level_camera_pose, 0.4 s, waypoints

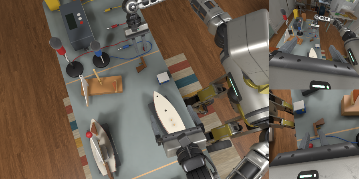R -17 960 555, 22 76 -61, -94 0 -34, 32. L 78 671 156, -26 38 89, 97 5 26, 110. Base. Camera 1034, -5 94 34, 100 5 0
R496740389522576439406500466032 L520668289474538589597505526110 B500500500

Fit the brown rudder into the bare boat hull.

R496755384523576439406500465032 L520668289475538589597505526110
